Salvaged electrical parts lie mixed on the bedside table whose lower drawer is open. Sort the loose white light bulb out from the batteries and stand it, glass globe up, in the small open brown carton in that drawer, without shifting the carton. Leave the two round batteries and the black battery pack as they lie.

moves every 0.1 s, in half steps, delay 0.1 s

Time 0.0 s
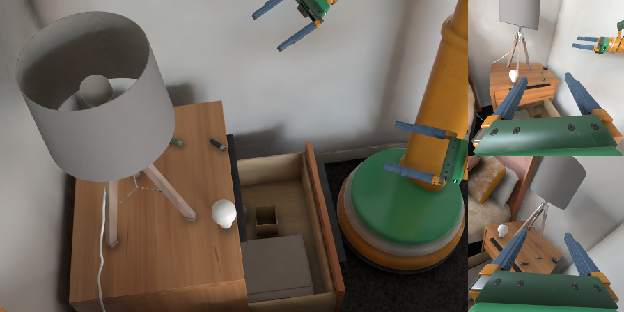C555 R503721485420513442442458570080e594687522 L562740419409508540536470588080e625697426

hold
R502502501 L500502500
R502510501e500510500 L502510501e500510500
R500520500e500522500 L502520501e501522503
R500528500e500532500 L500530500e501532503
R500538500e500538500 L500538500e501538498
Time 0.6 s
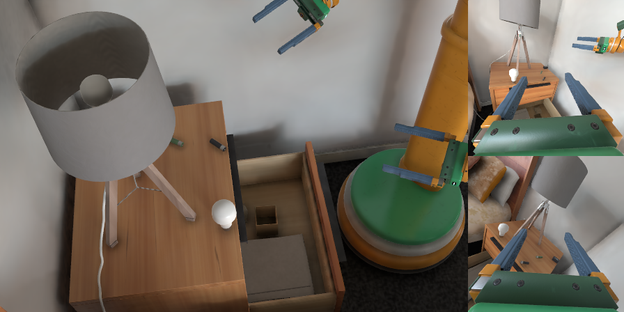C555 R503725485420513442442458570080e594691522 L562744419409508540536470588080e625701426

R500546500e498544499 L500546500e498538488
R502552501e495546496 L500554500e493532471
R502548501e499544497 L501550498e494534480
R500542500e500542500 L501542498e498542499
R500540500e501540503 L502542501e502544505
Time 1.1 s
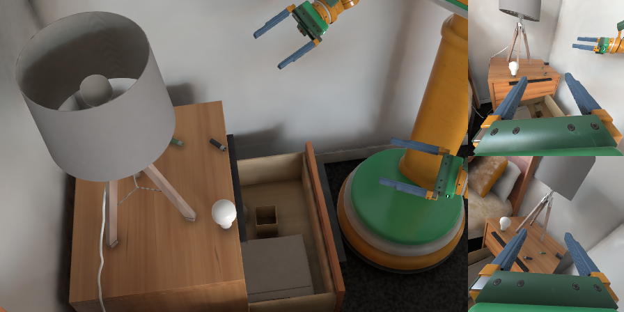C555 R502738485420513442442458570080e593703521 L562757419409507540536470588080e624711423

R501542503e500542500 L501542503e502542501
R501544503e500542500 L500544500e499538493
R502540501e502540501 L500542500e500542500
R501540498e502542501 L500542500e500542500
R500540500e500542500 L502540501e500544504
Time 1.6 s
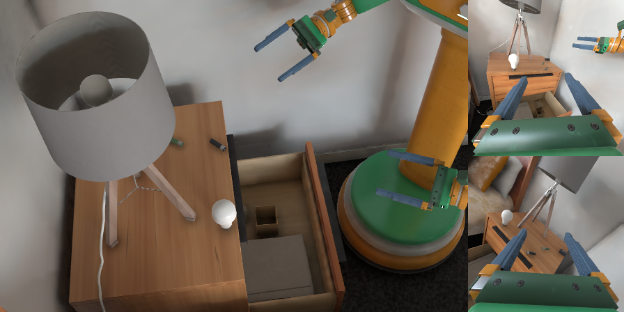C555 R503749485420513442442458570080e593714521 L562768419409507540536470588080e624722423

R502542501e500542500 L503542499e501540498
R502540501e501540503 L500542500e501542503
R502542501e499542502 L500542500e499542502
R500544500e500542500 L500542500e499540497
R500542500e499542497 L500542500e500540496
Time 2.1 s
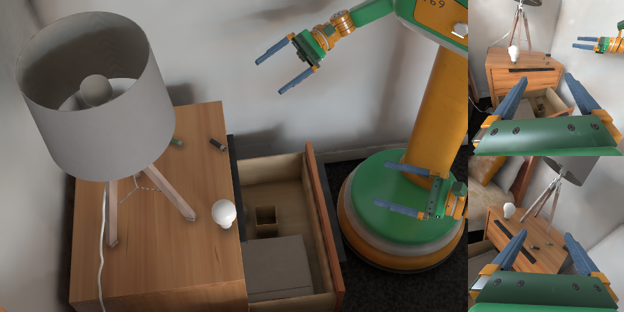C555 R503760485420513442442458570080e593725521 L562779419409507540536470588080e624733422

R500540500e500542500 L502542501e500540500
R502540501e499540502 L502540501e501542503
R502538501e501540503 L500538500e501542507
R502540501e500542500 L500542500e500542500
R500542500e500542500 L500542500e500542500
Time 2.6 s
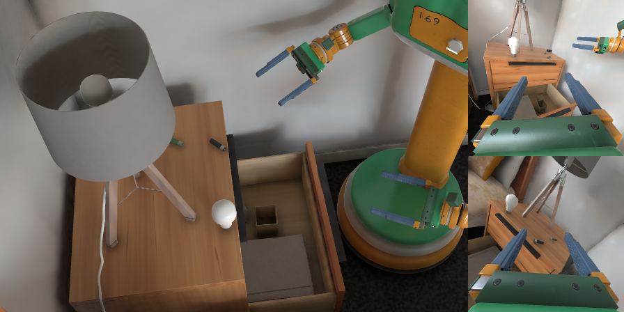C555 R503771485420513442442458570080e593736521 L562790419409508540536470588080e624744423

R500542500e500542500 L500542500e501542503
R500538500e501540503 L502538501e502546510
R501532503e504538506 L502532501e504548521
R501524503e504530506 L500524500e503540523
R500512500e502516501 L499512502e502522512
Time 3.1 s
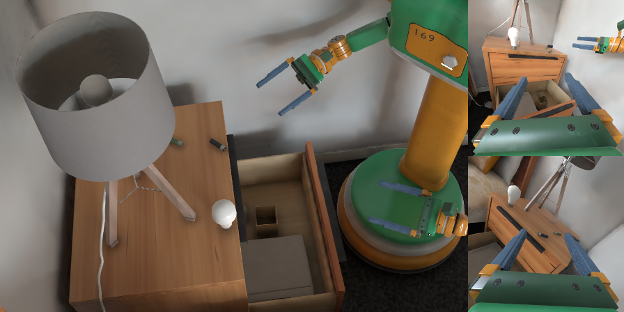C555 R503781485420513442442458570080e594746522 L562800419409508540536470588080e625756426

Re501504498 Le502506501
L502500501
hold
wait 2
R501502498
R501500483496496498500
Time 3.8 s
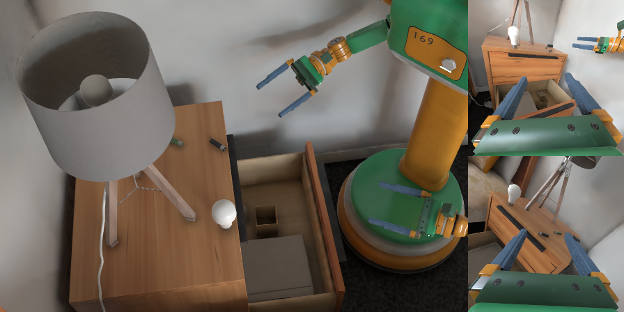C555 R502781485420513442442458570080e594747522 L562800419409508540536470588080e625757427

R498498454488486497500e483514495
R496496420481476494500e469524486
R498492388479466489500e456530481
R504490365477456483500e443534475
R509486349480450480500e428534469
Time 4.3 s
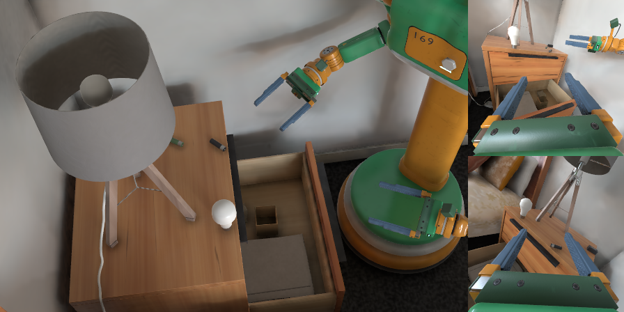C555 R502780465434509426427472562080e584753517 L562800419409508540536470588080e625757427

R514486347489446476500e416530463
R515490354499446471500e407522458
R508498371513452471500e402514455
R493502395525464472500e398502454
R472506423534478476500e402490453
